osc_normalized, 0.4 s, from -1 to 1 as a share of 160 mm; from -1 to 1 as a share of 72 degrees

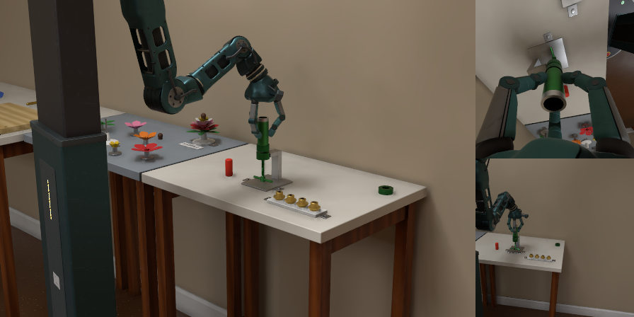R 450 23 158, 0 0 -100, -83 56 0, 25, tips 0 -23 152, 17 10 151, -18 10 152. Base. Camera -654 -1651 663, 50 82 -28, 85 -52 -1

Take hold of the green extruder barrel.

[0.004, -0.001, 0.000, -0.002, 0.000, -0.570, 0.63, 0.000, -0.114, 0.047, 0.132, 0.076, 0.071, -0.142, 0.083, 0.082, 0.000, 0.000, 0.000]
